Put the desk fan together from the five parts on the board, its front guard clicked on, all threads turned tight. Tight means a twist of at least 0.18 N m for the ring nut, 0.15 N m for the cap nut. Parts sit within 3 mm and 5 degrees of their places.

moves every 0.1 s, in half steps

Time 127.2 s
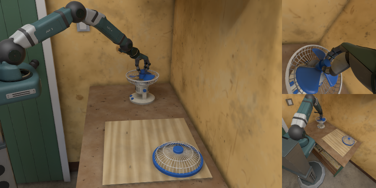C525 R497640643510599507575488565027t515526624i524569625m506569624e418541569

R489502509438408445500
R488504508439410444500t500502501i500496500m500497501
R490504503447418450500
R491504502459438461500m500497501
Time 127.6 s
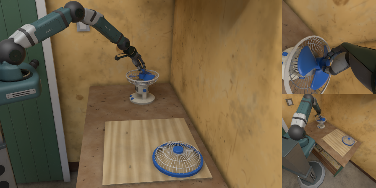C525 R497640643548587486521504598025t516527625i524567626m506567625e416542572

R500500500492488494500t500504499i499499499m500500499
R506498498525540526500t500509497i499497499m500498498
R510496497550574546500t500514496i499495499m500496498
R510496494558588553500t501512497
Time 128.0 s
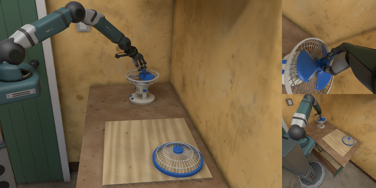C525 R497640643528596493549492587023t515529624i524566625m506567625e416542571

R512496492562592555500i499494499m500494499
R511498491562592555500t502511497i499493498m500493498
R509500489564592553500
R505504488563590552500t501509498i499495499m500496499
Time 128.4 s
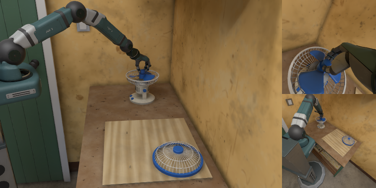C525 R497640643497595529594493534022t515528624i524566625m506566624e418541569

R504504489559580547500t500503499i500499500m500499500
R502502490544562536500t500499500i500502500m500502500
R502500496508512506500t501498500i500504500m500504500
R501498504472462477500t501498500
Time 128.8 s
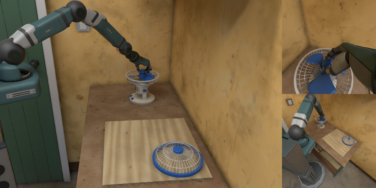C525 R498640642493587549600503508028t515526624i524569626m506569625e419540568

R498496510448428458500m500501500
R495496512439414450500
R493496511436408447500
R491500511438408445500t500499500
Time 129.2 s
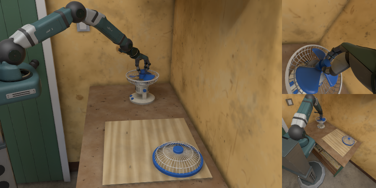C525 R498640643510599507575488565030t515525624i524570626m506569625e418542569

R489502509438408445500m500501501
R488504508439408444500t500504501i500494500m500496501
R488504505444418450500
R491502502459438461500t500501500i500498500m500499500
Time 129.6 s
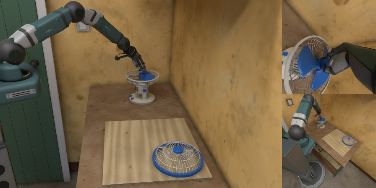C525 R497640643544589487527501596025t515527625i524567626m506567626e416542572

R499500498492488494500t501506498i499497499m500498499
R506498498526540525500t501511497i499495498m500496498
R510496497550576546500t501513497i499493498m500494498
R510496494560588554500t502513497i499493498m500493498
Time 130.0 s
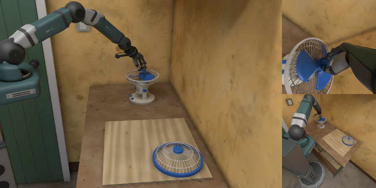C525 R497640643528596493549492587022t514529624i524566625m506567625e416542571

R510496494562592555500t502513497i499492498
R511498491562592555500
R508500488564590553500
R505504488563588552500t502510498i499494499m500496499
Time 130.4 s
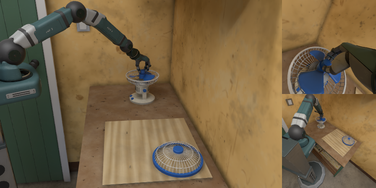C525 R497640643497595530594493534022t514529624i524566625m506565625e418541569

R504504489557580546500t500503499i500498499m500499499
R502502490544562536500t500499500i500501500m500502500
R500500497508512506500t501497500i500504500m500504500
R500496506472462477500m500504501
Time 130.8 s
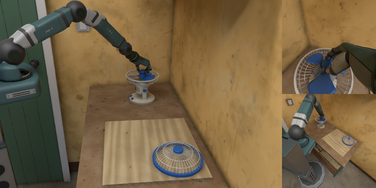C525 R498640642493587549600503509028t514525624i524569625m507568625e419540568

R498494510448428458500t501498500m500502500
R496496511439414450500m500501500
R493498511436410447500
R491500511438408445500t501499500
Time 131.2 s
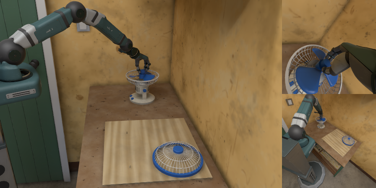C525 R498640643510599507575487565030t514524624i524570626m507570625e418542569

R488502510438408445500m500501500
R488504508438410445500t501505500i500495500m500496501
R490504503444418450500
R491502502459438461500t500504500m500495500
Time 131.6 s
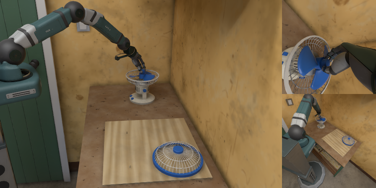C525 R497640643548587486521504598025t516527625i524567626m507567626e416542572

R497500500493488492500t500503499i499498499m500500499
R506498498528542526500t500509497i499496498m500498498
R512496495550574546500t501512496i499495498m500496497
R512496492558588553500t501512497i499494499
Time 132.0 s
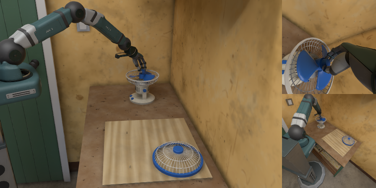C525 R497640643528596493549492587023t515529623i524567625m507567625e416542571

R512496492562590555500i499494499m499495498
R511498491562592555500t501511497i499493498m499494498
R508500488564592553500
R505502488564590553500t501509498i499495499m500496499
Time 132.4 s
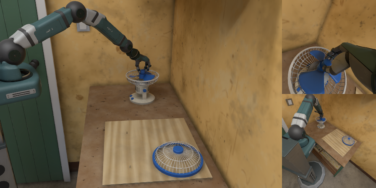C525 R497640643497595530594493534022t515529624i524566625m506566624e418541569

R504502489556580547500t500503499i499498500m500499500
R502500490544560536500t501499500i500501500m500502500
R502500496508512506500t501498500i500503500m500504500
R501498504472462477500
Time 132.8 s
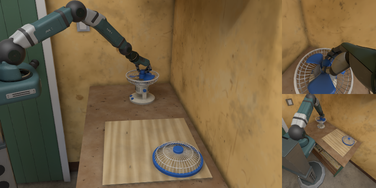C525 R498640642493585552600506504026t514526624i524568625m506568624e419540568

R499496511448428458500m500501500
R495496512439414450500m500499500
R493496511436410447500t501500500
R491500511438408445500
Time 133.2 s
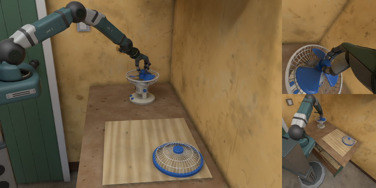C525 R498640643510599508575487565028t515526624i524569625m506568624e418542569

R489502509438408445500
R488504508439408444500t500503500i499496500m501498501
R488502505446418449500
R491502502459438461500m500497501
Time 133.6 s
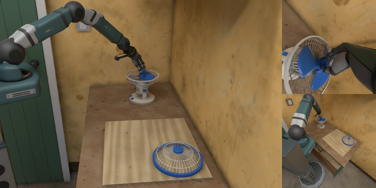C525 R497640643548586486521504598025t515527624i524567626m507567625e416542572

R499500498492490494500m500501500
R506500498525540526500t500508498i500496499m500498499
R510498497549574548500t501513497i499494498m500496498
R510498494558588553500t502513497i499494498m500494498
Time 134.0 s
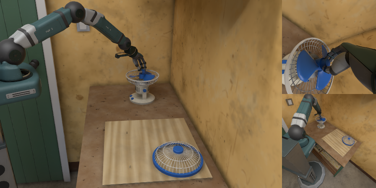C525 R497640643528596492549493587023t514529624i524566625m507567625e416542572

R512498492562592555500t503513497i499493498m499493498
R511498491564592553500
R509500489564592553500i499492498
R507504486564590553500t501510498i499494499m500496499
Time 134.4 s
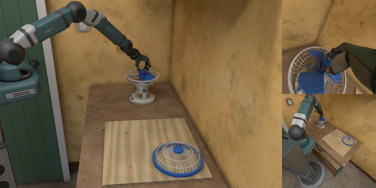C525 R497640643496595530594493534022t515529624i524566625m506566624e418541569

R505504488557580548500t500503500i500498500m500499500
R502502490547566539500t500499500i500502500m500502500
R502500493528538523500t500498499i500504499m500504500
R500500497512516508500i500503500
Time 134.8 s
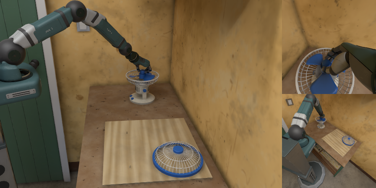C525 R498640642493582557599511497028t514525624i524568625m506569624e419540568

Ri500502500
R500500500m500499500
R500498500496494498500m500499500
R500498503479472484500
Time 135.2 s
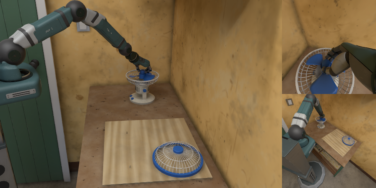C525 R498640642493583555600509499029t514525624i524570625m506569624e419540567

R499498508460446469500
R499498511445424455500
R496496511440414449500
R493498511438410445500
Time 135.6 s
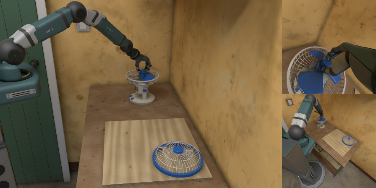C525 R498640643503598518585489551029t515525624i524570625m506569624e418541569

R491500511438408445500
R488502510438408445500t500499501i500501500m500501501
R488502508438410445500t501503501i499495500m501497501
R490502503444418450500
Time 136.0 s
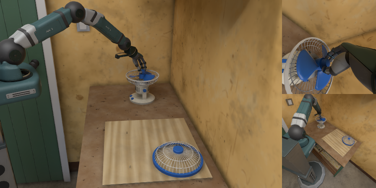C525 R497640643540591488533499594026t515526624i524568625m506568625e416542572

R491502502459438461500t501501500i500499500m500499500
R497502500492490494500t500506499i500498499m500498499
R504500499528540526500t500511497i499495498m500496498
R510498497550574546500t501514496i499493498m500494498
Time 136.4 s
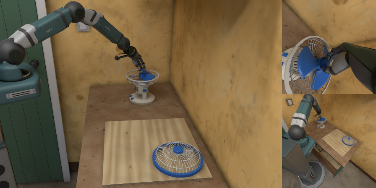C525 R497640643538592488535498594023t514528624i524566625m507567625e416542572

R510496494558588553500
R511496491562592555500t502513497i499493499m499493498
R511498491562592555500t502512497
R509500489564592553500
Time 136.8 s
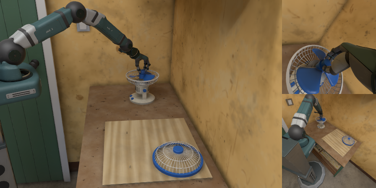C525 R497640643502598518586489550022t514529624i524566625m506566625e418542570

R505502488563590552500t502509498i499495499m500496499
R504502489559580547500t501503499i500498499m500499499
R502500490544560536500t500499500i500501500m500502500
R500498497508512506500t501498500i500504500m500504500
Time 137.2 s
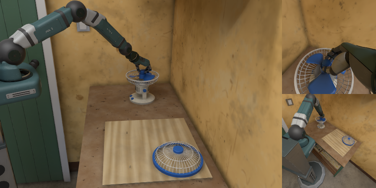C525 R498640642493584553600507502025t513526624i524567625m506567624e419541568

R501496504471460478500
R499498511448428458500
R496498511439414450500
R493498511436410447500
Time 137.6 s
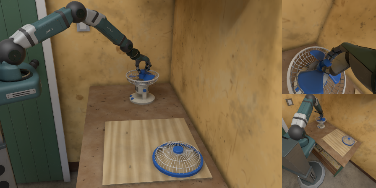C525 R498640643503598517585489551029t514526624i524570626m506569624e418541569

R491498511438408445500t500499500
R488502510438408445500
R488504508439410444500t501503500i500495500m501497501
R490504503447418450500
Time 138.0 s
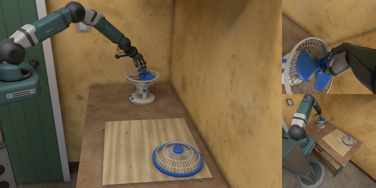C525 R497640643534593490540495591029t515525624i524569626m506569625e416542572

R491502502459438461500m500496501
R497500500492488494500i499498499m500500499
R506498498526540525500t499508498i499496498m500498498
R512498495550574546500t500513496i499495498m500496497
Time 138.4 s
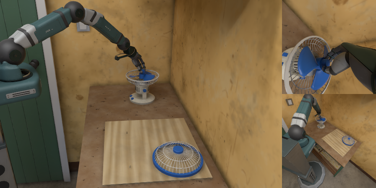C525 R497640643539592488534498594024t515528624i524566625m507567625e416542572

R512496492560588554500t501511497m500496499
R512496492561592556500t501510497i499495499m500496499
R511498491562592555500t501510498i499494499m499494499
R508500488564592553500
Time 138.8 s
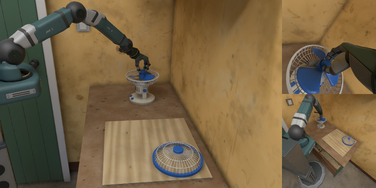C525 R497640643502598519586489549023t515529624i524566625m506566625e418542570

R505502488563590552500t501509498i499495499m500496499
R504502489557580546500t501503499i500499499m501499499
R502502490544560536500t501499500i500502500m501502500
R500500497508512506500t501499500i500503500m500503500
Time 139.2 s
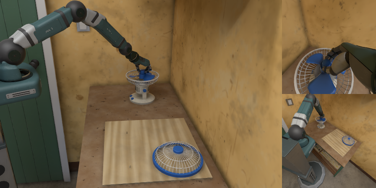C525 R498640642493584553600507502026t513527624i524568625m507567624e419541568

R501498504472462477500
R499496511448428458500m500501500
R496496511439414450500
R493498511436410447500
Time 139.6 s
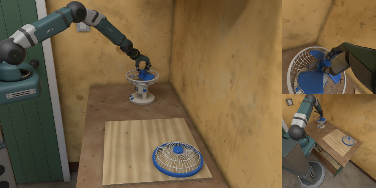C525 R498640643503598518585489551028t515526624i524569625m507569624e418541569

R491500511438408445500t500501499
R488502510436408444500
R488504508439410444500t501502500i500496500m500497501
R490502503444418450500
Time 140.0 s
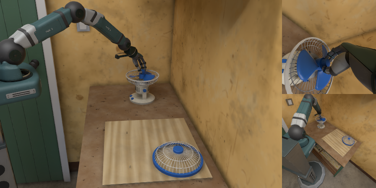C525 R497640643540591488533498594026t515527624i524568625m507568625e416542572

R491500502458438463500t500499501i500496500m500496501
R498500501492488494500t500503499i500499499m500499499
R504500499526540525500t500509498i499497499m500498498
R509498495550576546500t501514496i499495498m499496497
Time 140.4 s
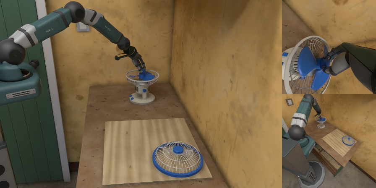C525 R497640643538592488534498594024t514528624i524566625m507567625e416542572

R510496494560588554500t502511497i499496499m499496498
R512498492562592555500i499495499m499495499
R511500491562592555500
R509502489564592553500m500495499
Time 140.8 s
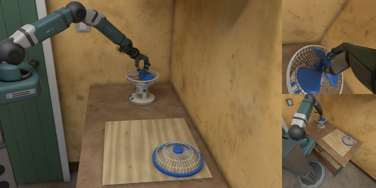C525 R497640643501598519586489549023t515529623i524567625m506567625e418542570

R508504488563588552500t501508498i499496499m500497499
R505502488557580546500t500503500i500499500m500499500
R502502490544562536500t500499500i500501500m500502500
R502500496508512506500t500499500i500502500m500503500
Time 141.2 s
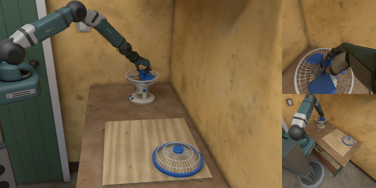C525 R497640642493584553600508502026t514527624i524568625m506568625e419541568

R501498504472460477500i500502500
R499496511447428456500m500501500
R495496512439414450500
R493498511436410447500
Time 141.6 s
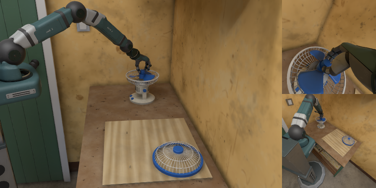C525 R498640643503598517585489551028t515526624i524569625m506569625e418541569

R491500511438408445500t500501499
R489502509438408445500
R488504508439410444500t500502501i500496500m501497501
R490502503446418449500t500497501
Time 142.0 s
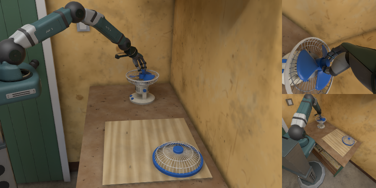C525 R497640643540591488533498594026t515527624i524567625m506568625e416542572

R491500502459438461500m500496500
R497500500492488494500t500503499i499499499m500499499
R504500499525540526500t501510498i499496498m500498498
R509498495549574548500t501514497i499494498m500496498
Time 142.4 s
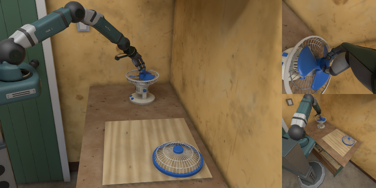C525 R497640643538592488534498594024t514527624i523566625m507567625e416542572

R512498492560588554500
R512498492562592555500i499493499m499494498
R511498491562592555500t502510498m499493498
R508500488564592553500
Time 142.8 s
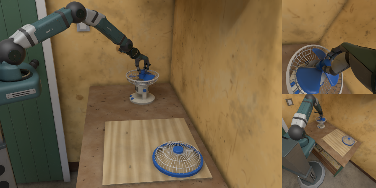C525 R497640643502598518586489550022t514528624i524566625m506565624e418542570

R505502488563590552500t502508498i499494498m500496499
R502502487557580546500t500503499i500498499m500499500
R502500490548564538500t500499500i500502500m500502500
R500498494528540523500t500499500i500503500m500503500
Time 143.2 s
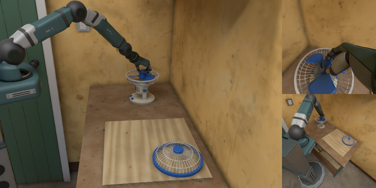C525 R498640642493583555600509499025t513526624i524567625m506566624e419541568

R500498497511516509500m500503500
hold
hold
R501498504479472484500t501500499
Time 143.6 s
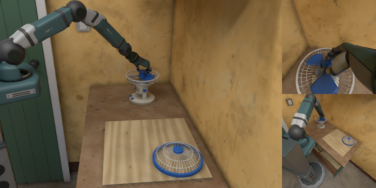C525 R498640642493582556599510497028t514526624i524569625m506569624e419540567

R499498508459442467500m500499500
R498498510444422453500
R496498511440414449500
R493498511438410445500
